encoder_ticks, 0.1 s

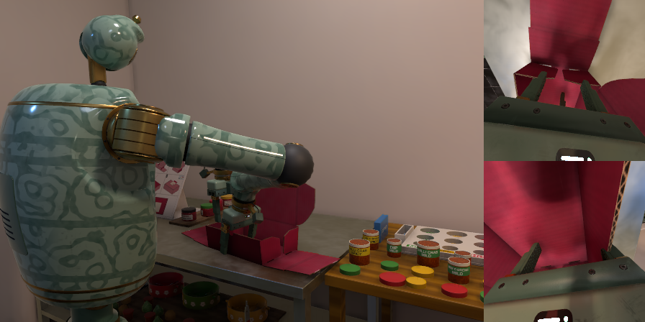R joints 81 29 -100 104 96 -73 2, 417 -46 877, 0 26 -97, -100 -8 -2, 96. L joints 79 20 -84 97 109 -111 25, 450 46 943, 2 -2 -100, 100 5 2, 67. Torso joints 355. Base. Camera -266 -974 1273, 60 79 -12, 79 -61 -4
2966,2376,910,3228,3143,1219,2076,96,2946,2277,1094,3156,3287,787,2334,67,355,0,0,2048

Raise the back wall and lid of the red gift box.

3024,2404,924,3279,3224,1176,2098,96,2939,2273,1085,3147,3285,796,2362,68,354,0,0,2048
